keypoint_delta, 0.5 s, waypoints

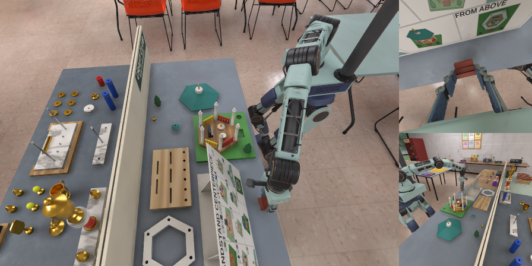R 244 829 258, 7 100 1, -12 0 99, 49. Base. Camera 1659, -2 82 58, 100 2 0

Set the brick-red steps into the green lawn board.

R500500500499500509501500490 B497432499
